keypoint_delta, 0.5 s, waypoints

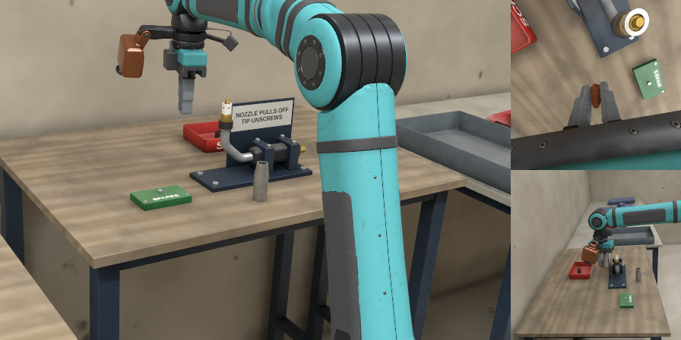R -111 405 1421, -1 100 0, 35 1 -94, 14. Camera 1392, 3 35 94, 100 -7 0

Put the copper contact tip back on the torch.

R552418487493500472508500527
